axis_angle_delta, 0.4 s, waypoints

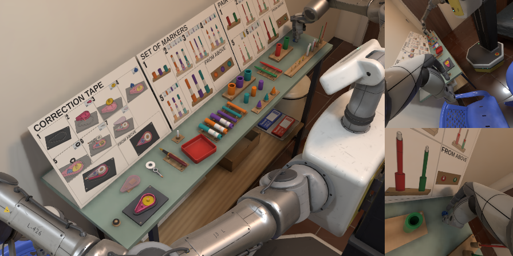R 572 -739 22, 0 0 -100, 71 -71 0, 8, tips 16 33 134, 17 67 135, 7 47 81, -11 43 72. L 452 619 212, 0 0 -100, 5 100 0, 8, tips 17 -33 122, 18 -68 124, 7 -46 80, -11 -44 71. Base. Camera -103 799 1123, 44 -53 -72, -77 -64 0

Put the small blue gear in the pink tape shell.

right position: 0.0 0.0 -0.4; gripper: 0.8; thumb: -0.1 0.0 0.0; index: 0.0 0.1 0.0; middle: 0.0 0.0 -0.1; ring: 0.0 0.0 0.0
left position: 0.0 0.0 0.0; index: 0.0 0.0 0.0; middle: 0.0 0.0 0.0; ring: 0.0 0.0 -0.1
base: 0.0 0.0 0.0
